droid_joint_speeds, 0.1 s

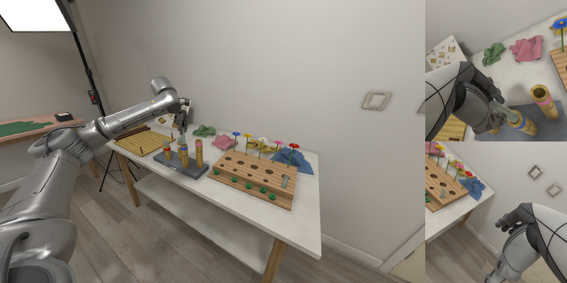R joints 13 106 31 111 -76 91 -148, 413 -381 371, 0 0 -100, 100 0 0, 104, tips 9 -10 133, 25 112 135, 7 113 135, -11 113 131. L joints 67 73 -42 102 66 -87 53, 701 408 248, 0 0 -100, -97 -22 0, 14, tips 16 -33 134, 25 -63 135, 7 -64 135, -11 -46 60. Torso joints 611. Base. Head 21 27. Camera 140 32 520, 83 32 -45, 36 -93 0

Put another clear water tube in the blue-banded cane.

[0.00, 0.00, 0.00, 0.00, 0.00, 0.00, 0.00, 0.00, 0.000, 0.000, 0.000, 0.000, 0.000, 0.000, 0.000, 0.000, 0.000, 0.000, 0.000, 0.000, -0.15, 0.01, -0.01, 0.07, -0.08, 0.11, 0.05, 1.00, 0.000, 0.000, -0.009, 0.010, -0.003, -0.002, 0.000, 0.000, 0.000, 0.000, 0.000, 0.000, 0.000, 0.000, 0.000, 0.00, 0.00, 0.00]
